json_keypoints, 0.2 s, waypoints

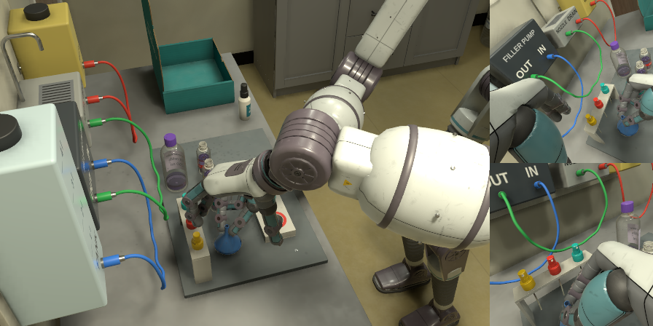R 732 161 79, 51 49 -70, 69 -72 1, 0, tips 23 45 153, 25 70 155, 9 56 78. L 748 294 235, 0 1 -100, -76 65 0, 119, tips 21 12 152, 30 -129 154, 6 -126 155. Base. Camera 890 853 901, -20 -71 -67, -96 29 -2
{"right": {"points": [670.8, 102.4, 163.4, 725.4, 168.4, 78.9, 739.3, 154.0, 79.0], "thumb": [22.6, 45.4, 153.1], "index": [25.4, 69.6, 155.4], "middle": [8.6, 56.0, 78.2]}, "left": {"points": [748.1, 293.6, 355.4, 695.7, 339.9, 235.6, 800.8, 248.8, 235.2], "thumb": [21.4, 12.0, 152.3], "index": [29.6, -129.1, 153.7], "middle": [5.6, -126.4, 155.0]}, "base": [0.0, 0.0, 0.000]}

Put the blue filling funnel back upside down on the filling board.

{"right": {"thumb": [25.8, 57.3, 149.3], "index": [26.9, 57.3, 151.3], "middle": [8.6, 56.0, 78.1]}, "left": {"thumb": [21.1, 14.0, 152.2], "index": [29.3, -129.5, 153.8], "middle": [5.6, -130.4, 154.2]}, "base": [-0.1, -0.1, 0.000]}
